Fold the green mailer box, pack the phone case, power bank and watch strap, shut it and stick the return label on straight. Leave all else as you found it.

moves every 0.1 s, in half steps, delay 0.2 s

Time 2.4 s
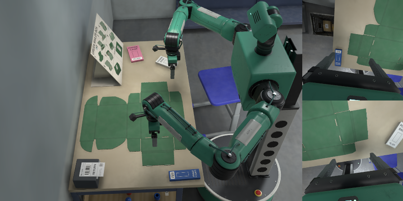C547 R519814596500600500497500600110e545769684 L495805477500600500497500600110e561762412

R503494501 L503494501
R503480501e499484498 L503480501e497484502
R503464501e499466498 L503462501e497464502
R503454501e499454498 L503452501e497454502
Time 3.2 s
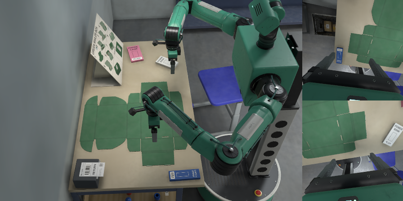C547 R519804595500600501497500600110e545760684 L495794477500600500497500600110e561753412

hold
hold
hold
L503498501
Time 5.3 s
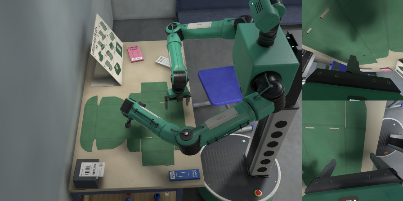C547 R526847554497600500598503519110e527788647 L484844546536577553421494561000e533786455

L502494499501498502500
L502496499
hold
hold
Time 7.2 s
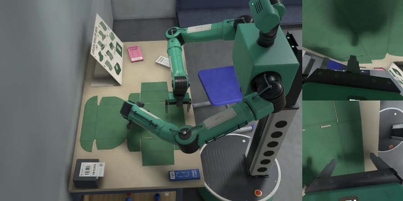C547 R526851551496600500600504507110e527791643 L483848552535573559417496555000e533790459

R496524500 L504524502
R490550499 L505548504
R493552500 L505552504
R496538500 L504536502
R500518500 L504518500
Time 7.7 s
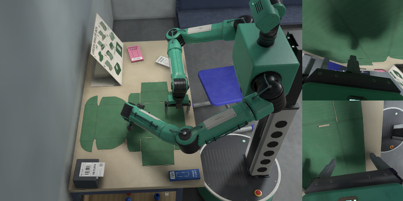C547 R525856551497600500600503507110e528793643 L483853552535573559417496555000e533793461

hold
L502504499
hold
L502506499
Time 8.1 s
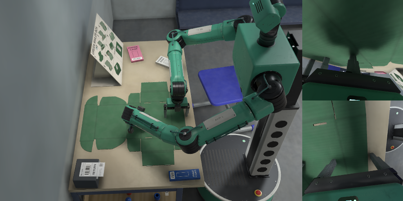C547 R525860551498600500600502507110e529795643 L483858553535573559417495555000e534795462

R496504500 L503514498
R490498499 L504524500
R481496499 L511528498
R477496500 L515530498
R482496501 L516532500
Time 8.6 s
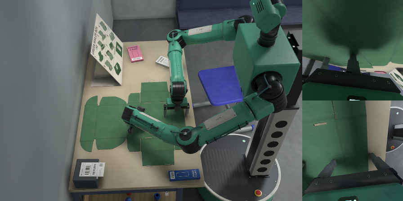C547 R524860551497600500600503507110e529795642 L483858553535572560417495555000e534796463

hold
hold
R484488500500500512500
R484478500499500519500
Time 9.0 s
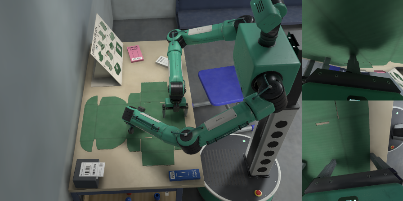C547 R523860550498600500600502507110e529795642 L483858553534572560416494554000e534796462

R482466501498500524500
R482458501498500532500
R478450501497500539500
R473444502498500545500
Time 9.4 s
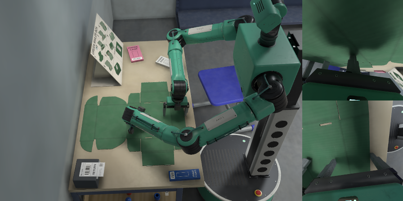C547 R523857550490600500599510507110e528793643 L483858553534572560416493554000e534796462

R465436500498500552500
R455434498498500557500
R437440500497500558500
R426454504497500555500
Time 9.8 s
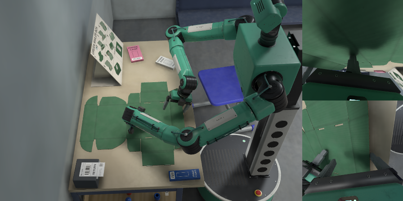C547 R521845550463593499593537507110e526787642 L483858553533572561416493554000e534796462

R419484515497502543500e498478513
R417514532500502528500
R421544551502500511500
R430546550501498497500
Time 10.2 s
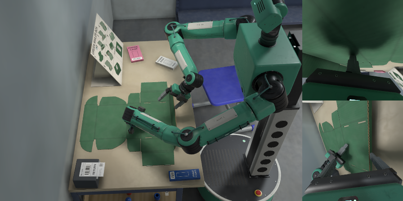C547 R510833550435576497576565505107e524780642 L483858553533572561416493554000e534796462

R438550536500498488500
R444558523503500485500
R458544515502500492500
hold
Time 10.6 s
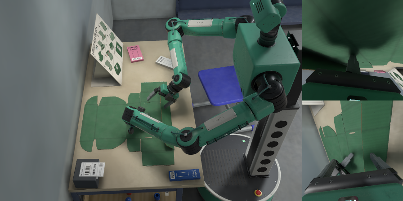C547 R496842559438578497578562506110e527780651 L483858553534572561416494554000e534796462

hold
hold
hold
hold
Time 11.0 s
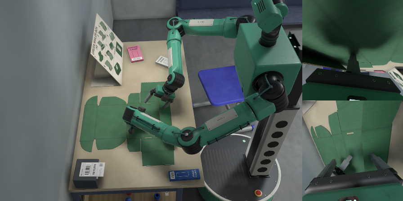C547 R494845559446584496584554506110e527780652 L483858553533572561416493554000e535796462

hold
hold
hold
R505486513506500522500 L512528500
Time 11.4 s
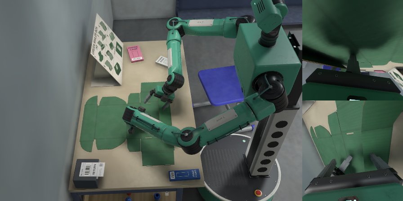C547 R493846559446584496584555505110e527781652 L483858553533572561416493554000e534796462

R534456510504500530500 L509522499
R558448512503498529500 L507500496493502500500e495486499
R567452516503498521496 L507476489489500502510
R564458523504496507500e501480513 L516444465483498507500
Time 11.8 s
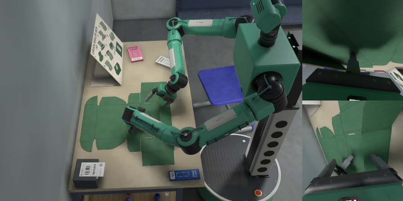C547 R496842560438578497578562505110e527781652 L483858553535572560416495555000e534796462

R558464528505494493494 L527424440476496514514
R548470534509492483500 L539426417467494519500
R540472537510490478494 L546432404463494519513e525410411
R537474539508490474500 L548438400461492521500
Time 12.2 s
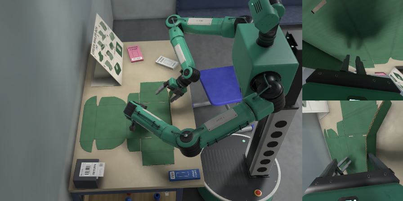C547 R509834564434575497575566509101e528777656 L486848546530580552416497554023e535786451

R534476543508490474490 L552444402461492521509
R531490549509488472500 L566460410465490520500
R527504554510484469487 L580478419470486520507
R524518560509482467500 L596496427474484520500
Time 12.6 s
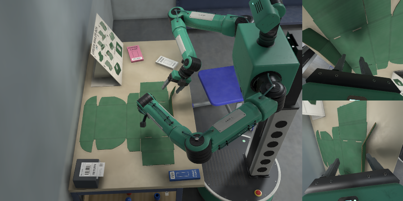C547 R517828573449586497584551519085e532770665 L496835525513595528413497550045e541768433

R520526565507482468488 L603508435477484520508e552480446
R520530570507482468500 L607512437477484520500e551484452
R518526566507482468500 L600512441481484518500
R512516540504488479500 L564506463487490510500
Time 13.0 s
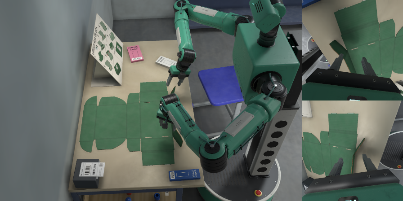C547 R522831585471596498590528532060e540766678 L515833508495599510409492541060e553761418

R505506513 L522504487495496503500
hold
R500500500
L503498501
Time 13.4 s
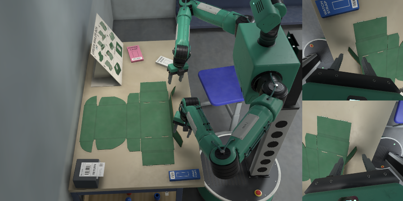C547 R524835594486599499590513541060e547765686 L529834500485599500407486534060e560760412

hold
hold
R503500498 L503500501
hold
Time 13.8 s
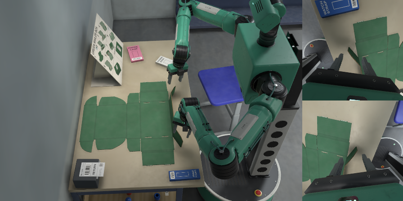C547 R524835594486599499590513541060e547765685 L529835500486599500407487534060e560760412

hold
R503498501
hold
hold
hold
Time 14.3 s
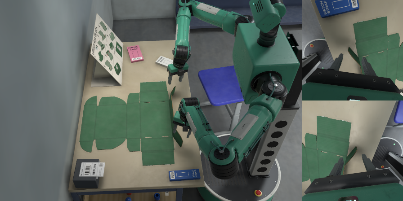C547 R524835594486599499590513541060e546766685 L529835500486599500407487534060e560760412

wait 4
L500500500
hold
hold
hold
R500538500498518501494 L500538504503480501494
R498574497498532501473 L499576510505462501473
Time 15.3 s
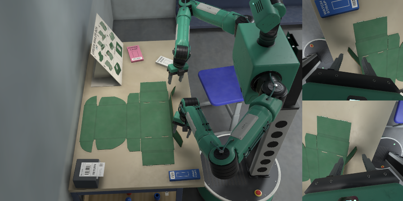C547 R524835594486599499590513541060e546765685 L529835500486599500407487534060e560761412

R498570497497526499500e494540485 L498572508504468500500
R495544499498514501483e496518493 L495542503502484499484
R488520503499500498500 L489520497501498497500
R479506503501490495492 L480508493500510496491
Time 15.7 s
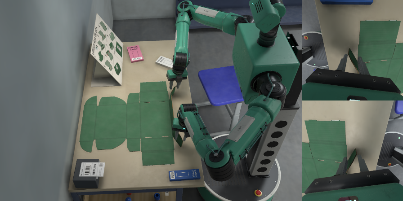C547 R523848594486599500596513525023e546772683 L528848501487599499402487515023e558768414

R465498504502484492500 L465500492498518492500e485488511
R458498499502478492494 L458498495497522490494e479482515
R453498495503472494495 L453498500498526492495
R457498493504466495500 L457498502497532495500
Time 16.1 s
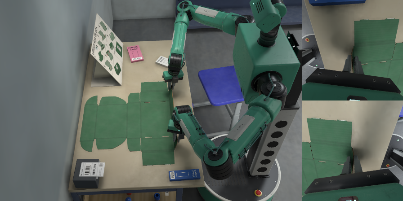C547 R517849594490599500594510532007e544772682 L522849501490600500403490522007e557768416

R460498487505454497500 L457498506495546496500
R464496482503440498500 L461496513495560496500
R470496476504430500500 L465496520496570498500e470490532
R474496471504426500500 L471496526496576500500e467486535
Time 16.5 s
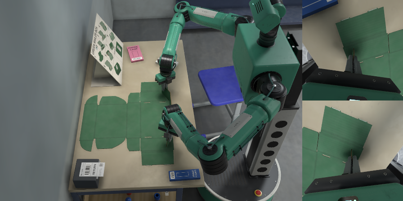C547 R508849592494600500581505558003e540770678 L512849502494600500413495549003e552766420

R480496465504426500500 L477496532496576500500e467486535
R486496464503424501500 L481496534495576499500
R491496461504424502500e475488461 L487496538495576499500
R497498460505424501500e475486461 L491498540496576500500
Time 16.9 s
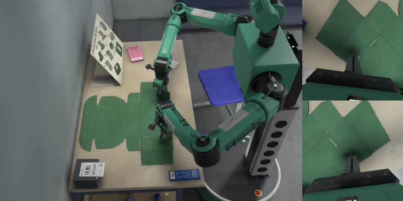C547 R502848585495600500539501592003e535768671 L506849508495600500453498588003e546763426

R504498459504424500500e478492462 L498498540496576500500
R509498460504424500500e479496461 L503498540496576500500
R513498462503424501500e483492466 L508498542496576500500
R518500464503426501500 L513500539495576499500
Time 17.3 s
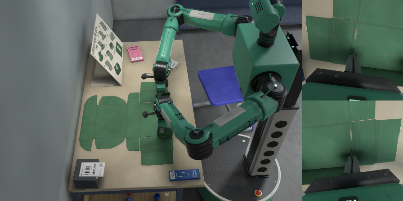C547 R501848577495600500482499598003e530766663 L504848516495600499508501600003e540762434

R523500468504426500500 L520500535495576499500
R528500469505424501500 L525500534496576498500
R533500474505424501500 L529500529495576499500e485490525
R536500479504424500500 L533500525496576500500e486486524
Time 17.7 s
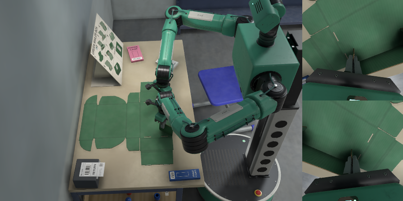C547 R505849569495600500432496573003e526764656 L507849524495600500561504579003e536761440

R537502483504426500500 L536500523496576500500
R537502488503430501500e492480479 L536500518495570499500
R525500492502454499500e491462480 L524500509497546499500
R510500494499486498504e492458479 L509498507500514500504e497498502
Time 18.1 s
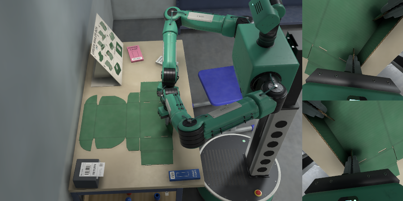C547 R512849565494600501404494526004e524763652 L514849529495600499594505533004e534759444

R488498500496528500500e498476492 L489498497503472501500
R471498510494560501508 L474498487505440501508
R464496518495576503500 L467496480506424503500
R468494521495578503509 L468494477505420504510
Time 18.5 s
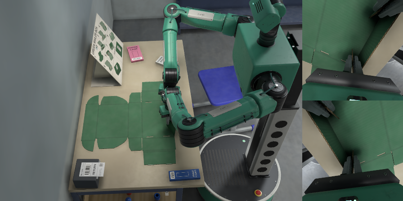C547 R512849565494600500404494527016e523755649 L514849529495600499593505535015e533758445

R473494525494578501500 L475494473505422504500e511506480
R474494531492580502509 L479496468507422505509e515508475
R480496533493578504500 L483496463507422505500e517508474
R481496534493576504508 L485496462506422503508
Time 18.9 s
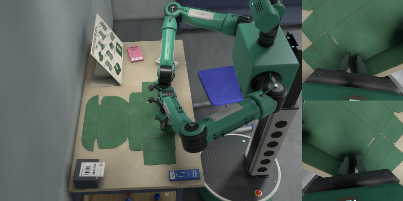C547 R505848570492600500435495576033e525757653 L507848524493600499558505581034e536760441

R470494536494566501500 L474494460506432503500
R456490540495554499515 L460492456505446501515
R445492553497534495500 L451492443502466496500
R442494571499518491525 L451494424501484490525
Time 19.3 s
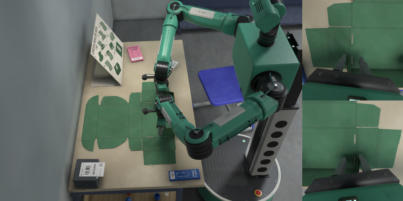C547 R499847578490600500483498598052e528758660 L502847515491600500508501600053e540762434

R462502589500506488500 L474500408502494487500e531496461
R490510601498500489532 L501508400503498489532e542500450
R514516603496500493500e548506569 L524516398504500495500e555502440
R525520594494500497500e551506567 L534520408506502499500
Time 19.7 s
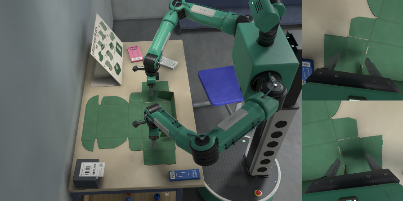C547 R489847594498600500495500600092e533758668 L494847498498600500496499600093e545762427

R517512557e533506541 L525512444
R508504521
hold
hold
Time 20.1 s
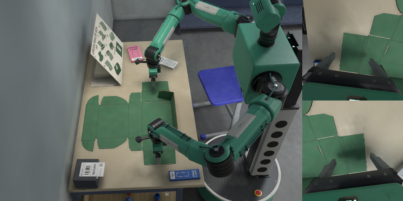C547 R493850610500600496495504600110e543760682 L499850482499600504497496600110e557762415

hold
hold
L504496500
hold
